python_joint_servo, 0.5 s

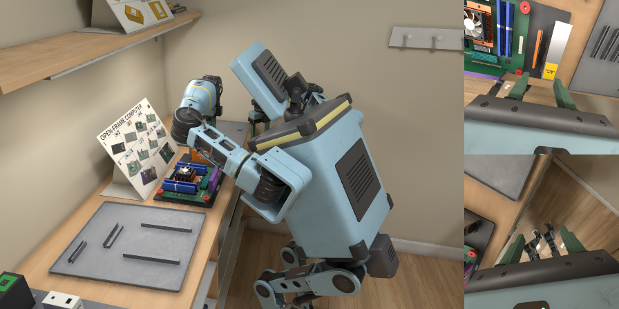R joints 128 53 -79 126 -78 101 -87, 409 -221 113, 0 0 -100, -33 -94 0, 70. L joints 141 9 -89 78 -73 97 -85, 523 -5 178, 1 0 -100, 42 -91 0, 50. Torso joints 320. Base. Camera -310 963 786, 52 -70 -50, -80 -60 2
right.servo_j([2.233, 0.932, -1.372, 2.199, -1.365, 1.758, -1.510])
right.gripper.move(0.070)
left.servo_j([2.461, 0.149, -1.550, 1.361, -1.282, 1.697, -1.476])
left.gripper.move(0.050)
torso.move(0.320)
base.move(0.000, 0.000, 0.000)

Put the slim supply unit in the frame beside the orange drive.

right.servo_j([2.238, 0.932, -1.368, 2.199, -1.359, 1.762, -1.509])
left.servo_j([2.484, 0.157, -1.565, 1.380, -1.254, 1.689, -1.465])
torso.move(0.317)
